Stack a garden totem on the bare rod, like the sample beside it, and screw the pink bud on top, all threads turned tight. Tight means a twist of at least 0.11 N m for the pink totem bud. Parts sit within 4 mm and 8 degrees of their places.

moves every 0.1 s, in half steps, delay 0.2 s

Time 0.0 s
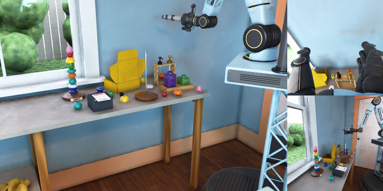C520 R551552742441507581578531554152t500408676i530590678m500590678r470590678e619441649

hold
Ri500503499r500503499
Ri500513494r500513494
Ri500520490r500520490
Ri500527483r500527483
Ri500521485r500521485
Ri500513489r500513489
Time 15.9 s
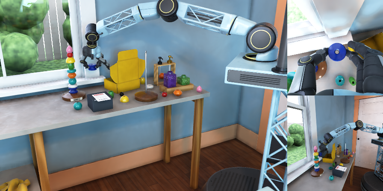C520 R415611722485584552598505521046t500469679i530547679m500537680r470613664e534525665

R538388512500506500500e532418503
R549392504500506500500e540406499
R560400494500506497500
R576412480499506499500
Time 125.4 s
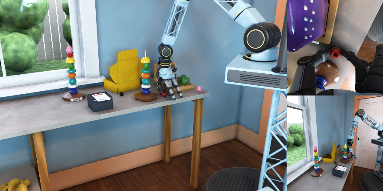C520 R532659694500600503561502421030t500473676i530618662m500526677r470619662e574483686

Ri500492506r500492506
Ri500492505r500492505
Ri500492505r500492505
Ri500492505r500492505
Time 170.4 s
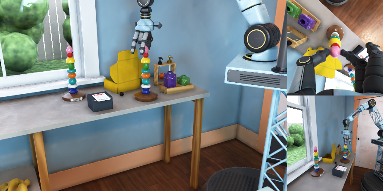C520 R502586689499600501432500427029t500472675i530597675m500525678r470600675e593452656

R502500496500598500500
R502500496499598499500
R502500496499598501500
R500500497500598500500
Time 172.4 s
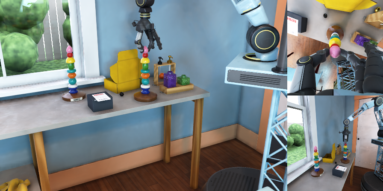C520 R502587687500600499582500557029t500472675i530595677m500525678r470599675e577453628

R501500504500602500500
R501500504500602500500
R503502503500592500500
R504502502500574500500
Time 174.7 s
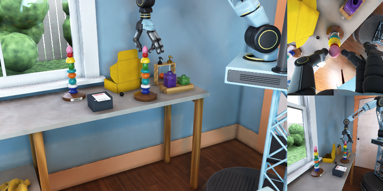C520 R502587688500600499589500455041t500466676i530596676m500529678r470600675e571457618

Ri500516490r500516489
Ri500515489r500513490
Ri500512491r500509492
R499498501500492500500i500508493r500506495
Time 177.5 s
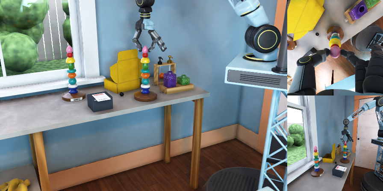C520 R502586689500600499596500473030t500472676i530611668m500525678r470612667e572456620

R500500500500514500500i500492505r500492505
R500500500500512500500i500493504r500492505
R500500500500510500500
R500500500500510500500
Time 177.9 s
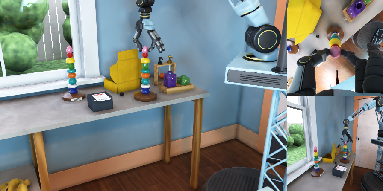C520 R502586689500600500593500464030t500472676i530601674m500526678r470602673e572456620

R500500500500510500500
R500500500500508500500i500498501r500500499
R500500500500506500500
R500500500500506500500r500499500
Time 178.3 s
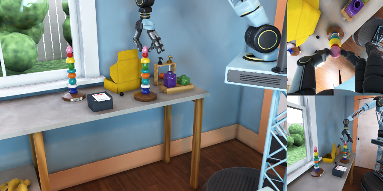C520 R502586689500600500591500459030t500472676i530599675m500526678r470598675e572456620

Rr500496502
hold
hold
Rt500505499m500492498r500500499
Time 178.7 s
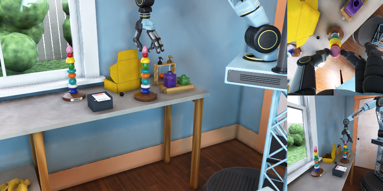C520 R502586689500600500590500457030t500472676i530598675m500526678r470595676e571457620

Rt500500499m500499500r500502499
Rt500499500m500501500
hold
Rt500499500m500501500
Rt500499500
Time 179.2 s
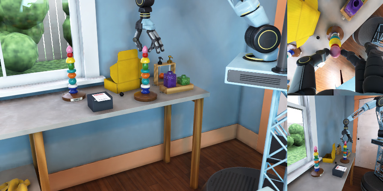C520 R502586689500600500590500457034t500470676i530598675m500528678r470597675e572457620

Rt500495500i500502499m500505500r500502499
Rt500494500i500514492m500506500r500514492
Rt500496500i500516490m500504500r500518489
Ri500515490r500518488
Ri500513490r500514490
Ri500511491r500510492
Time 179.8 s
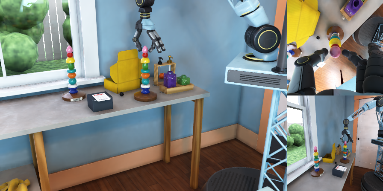C520 R502586689500600500590500457044t500465676i530613667m500533678r470614665e571457620

Rr500506495
Ri500504496
Ri500502498
R500498500t500498500m500501500r500501499
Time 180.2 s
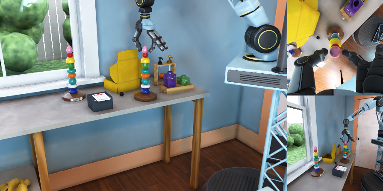C520 R502586689500600500590500457044t500465676i530623658m500533678r470623658e571457620

R501482501500494500500t500495500m500505500
R501462501500488500500t500492500m500508500
R503438500500480500500t500489500m500510500
R506424500500476500500t500491500m500509500
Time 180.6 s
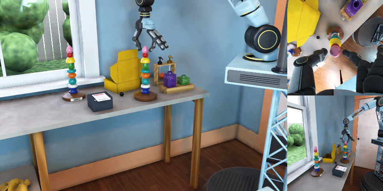C520 R502583689500600500592500460052t500461676i530624657m500537678r470624657e573455620

R521424505500472500500
R542434510500470500500
R566448516500468500500m500501500
R583458520499466499500
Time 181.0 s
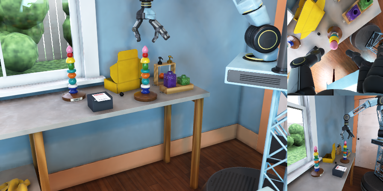C520 R506569690500600500598500478069t500453676i530624657m500545678r470625657e583449620

R588464523499468499500
R581468521500472500500
R562476514500478500500
R542484510500486497500
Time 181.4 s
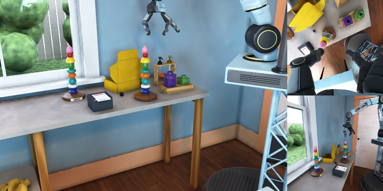C520 R524560694499600500600501503069t500453676i530624657m500545678r470625657e598442622

R520494507500494497500
hold
hold
hold
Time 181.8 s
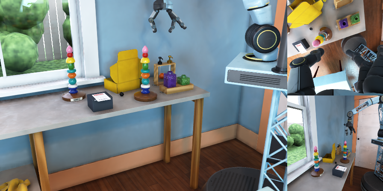C520 R528559695500600500600500507069t500453676i530624657m500545678r470625657e603441623

hold
hold
hold
hold
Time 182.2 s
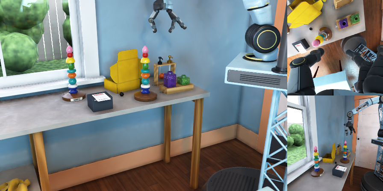C520 R528559695500600500600500507069t500453676i530624657m500545678r470625657e603441623

hold
hold
hold
hold
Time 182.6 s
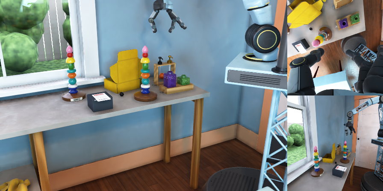C520 R528559695500600500600500507069t500453676i530624657m500545678r470625657e603441623

hold
hold
hold
hold
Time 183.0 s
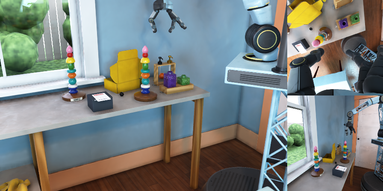C520 R528559695500600500600500507069t500453676i530624657m500545678r470625657e603441623

done
